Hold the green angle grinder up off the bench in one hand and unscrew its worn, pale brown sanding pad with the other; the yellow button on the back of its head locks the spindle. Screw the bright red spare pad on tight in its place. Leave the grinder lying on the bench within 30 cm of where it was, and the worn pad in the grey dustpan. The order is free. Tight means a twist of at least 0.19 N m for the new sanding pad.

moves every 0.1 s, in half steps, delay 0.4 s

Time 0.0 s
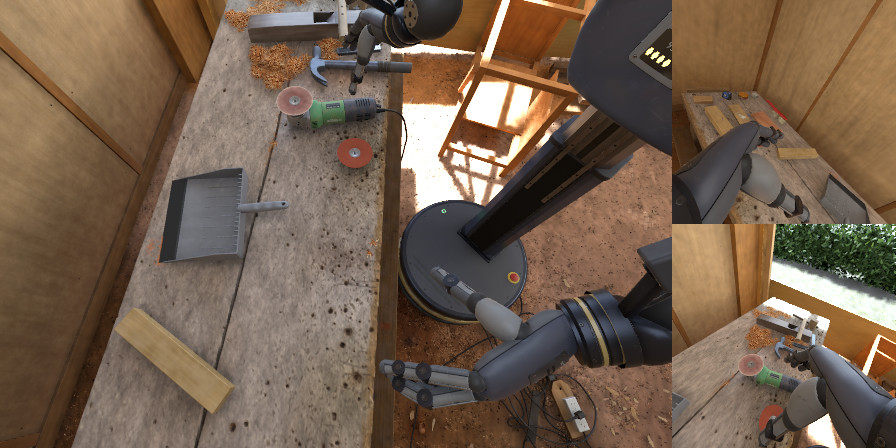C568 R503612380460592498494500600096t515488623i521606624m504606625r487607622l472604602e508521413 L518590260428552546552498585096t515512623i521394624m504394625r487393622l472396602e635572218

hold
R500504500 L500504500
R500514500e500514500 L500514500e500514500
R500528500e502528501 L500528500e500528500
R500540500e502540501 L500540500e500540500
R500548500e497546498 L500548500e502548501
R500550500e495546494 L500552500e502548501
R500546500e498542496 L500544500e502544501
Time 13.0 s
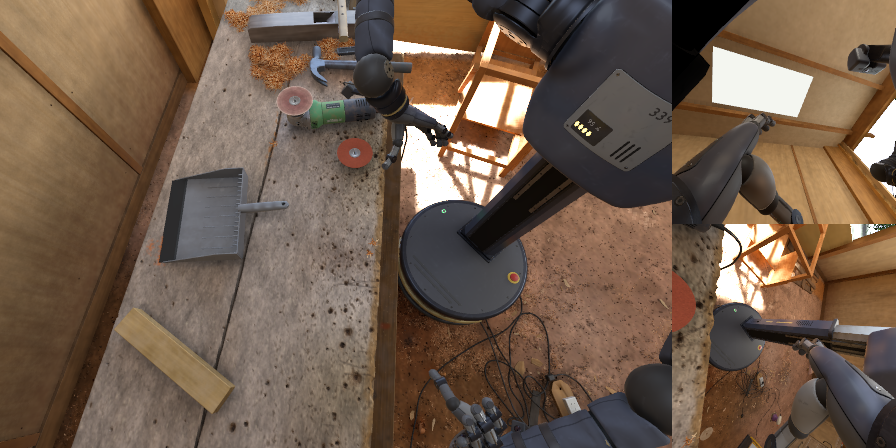C568 R539653352516570430586525545096t515463606i521630607m504631608r487631604l469625583e523590446 L538634243452479585490598518096t515536606i521371607m504370608r487369604l470376584e616633237

R400434492450580460500e597566534
R386436504449586461500e595562524
R391444507456584466500e579554512
R403458509465578470500e562550502
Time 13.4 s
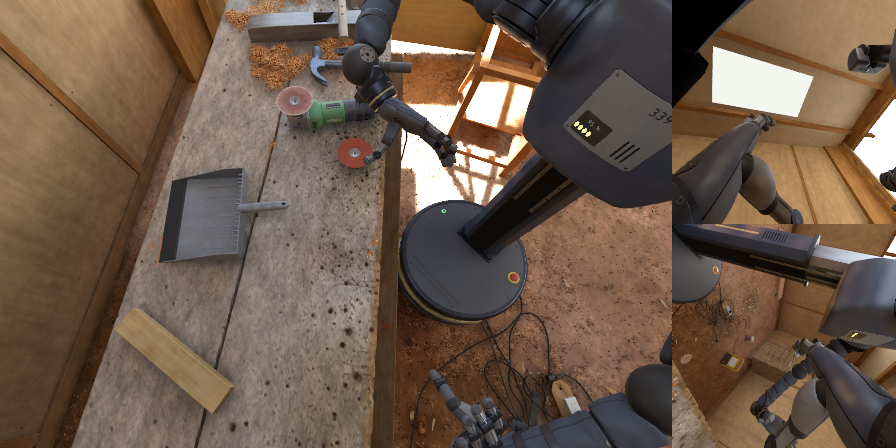C568 R527638340488537408599501488096t515463606i521630607m504631608r487631604l469625583e541605456 L538634243452479585490598518096t515536606i521371607m504370608r487369604l470376584e616633237

R411472518473572472500e551546496
R414488530480568470500e546546492
R420504542486566466500e543546490
R431518551490562464500e541546486
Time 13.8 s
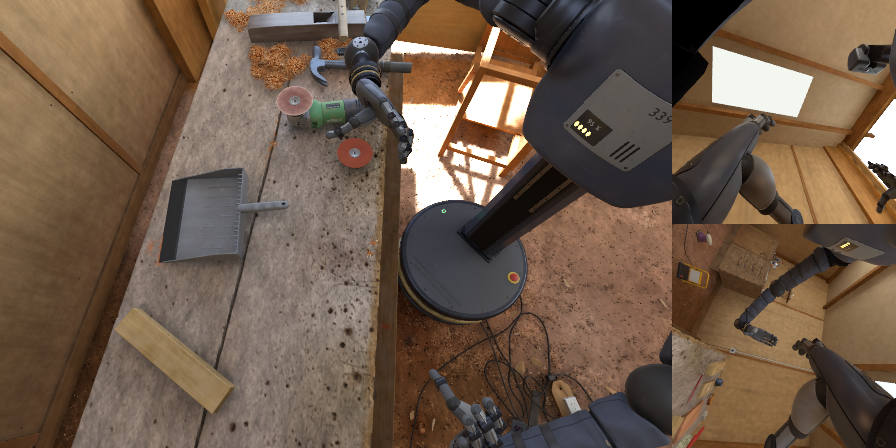C568 R502626342441518421571465439096t515463606i521630607m504631608r487631604l469625583e557616459 L538634244452479585490598518096t515536606i521371607m504370608r487369604l470376584e616633237

R446532551493558460500e538544484
R461544551496552456500e536544480
R479556547500544454500e534544478
R496562545501538453500e533542477
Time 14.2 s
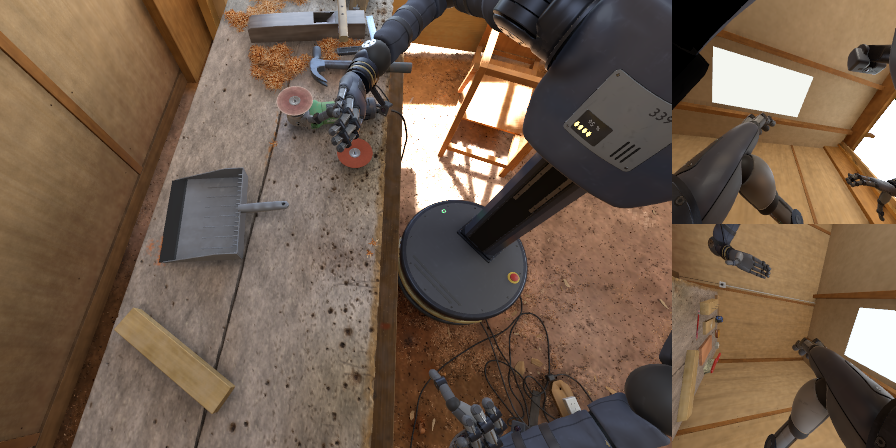C568 R485626351417527451530447421096t515463606i521630607m504631608r487631604l469625583e564623458 L538634244452479585490598518096t515536606i521371607m504370608r487369604l470376584e616633237

R506562545500534450500e530538477
R510556550496532446500e528534476
R513548553491532446500e527532475
R517542553487530447500e525530477
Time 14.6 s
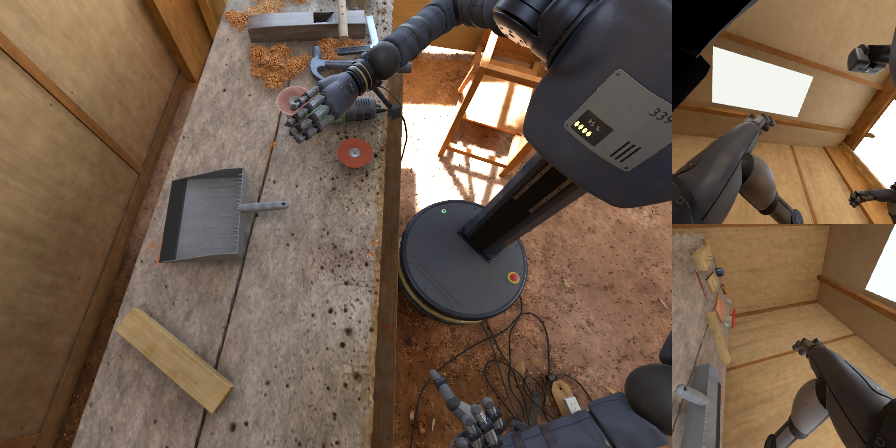C568 R478639364420558484475444421096t515463606i521630607m504631608r487631604l469625583e573634452 L538634244452479585490598518096t515536606i521371607m504370608r487369604l470376584e616633237

R526538548486526449500e523528477
R535534537486520452500e521526476
R542530527487516455500e518522476
R546526522487512457500e517520478
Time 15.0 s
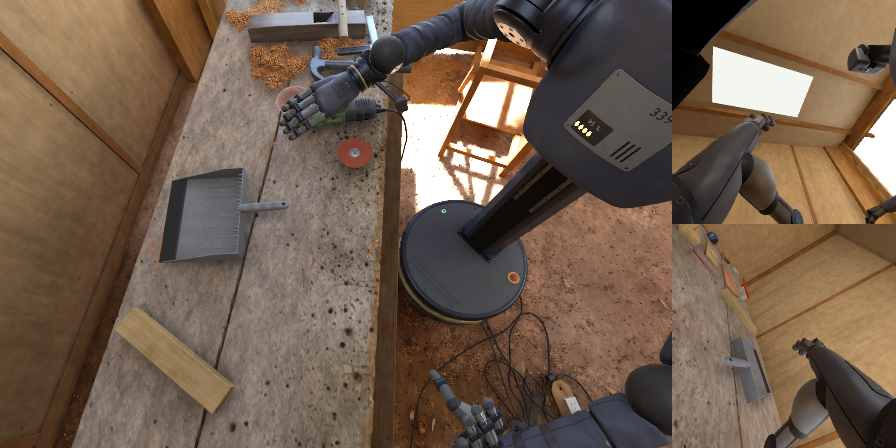C568 R482651376447585494438457434096t515463606i521630607m504631608r487631604l469625583e579641447 L538634243452479585490598518096t515536606i521371607m504370608r487369604l470376584e616633237

R545518517489508461500e514518478
R544514511490506464500e512516481
R542512507490504470500e511514483
R539508505492502474500e509512484
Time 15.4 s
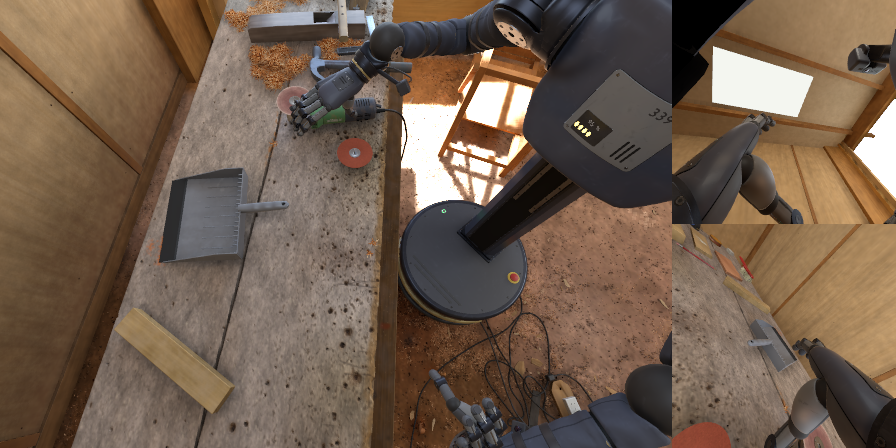C568 R492659382478597489419476447096t515463606i521630607m504631608r487631604l469625583e584646442 L538634243452479585490598518096t515536606i521371607m504370608r487369604l470376584e616633237

R535504504493500477500e507510488
R530502503495500481500e506508489
R523502503495500486500e503506492
R517500501496498489500e502504494
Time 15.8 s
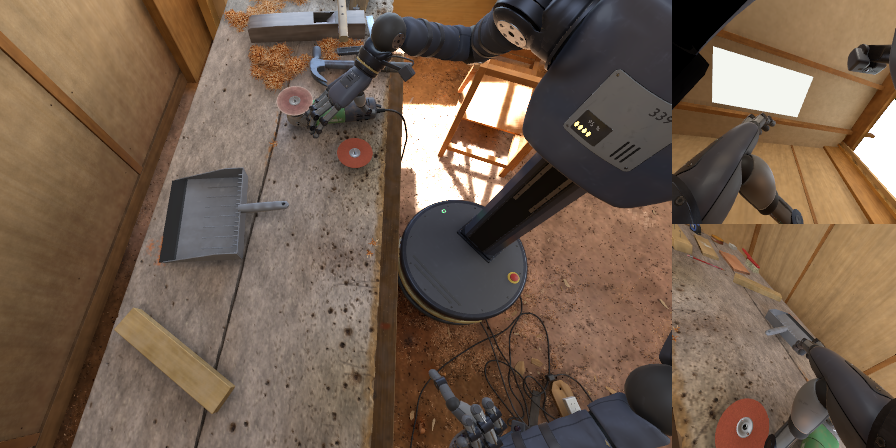C568 R502661384500598482413491451096t515463606i521630607m504631608r487631604l469625583e587650438 L538634243452479585490598518096t515536606i521371607m504370608r487369604l470376584e616633237

R510500500
R503500500500500497500
hold
R500500500
